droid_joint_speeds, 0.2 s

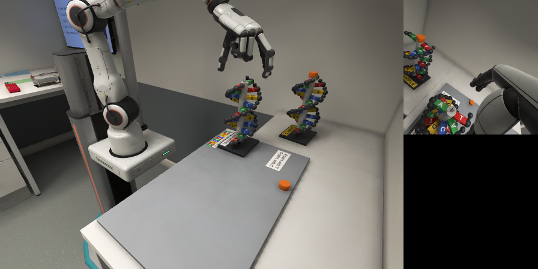R joints -27 -15 97 -35 74 9, 505 202 1229, 2 6 -100, 100 3 2, 136, tips 22 -16 175, 33 149 177, 9 148 178, -14 57 94, -31 55 84. Torso joints 446. Base. Camera 819 -453 1373, -52 70 -48, 80 59 -1

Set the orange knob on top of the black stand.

[0.01, 0.01, -0.01, 0.01, 0.00, -0.01, 0.00, 0.000, 0.008, 0.003, 0.000, -0.006, 0.002, 0.000, 0.000, 0.000, 0.000, 0.000, 0.000, 0.000, 0.000, 0.000, 0.000, 0.000, 0.000, 0.00]
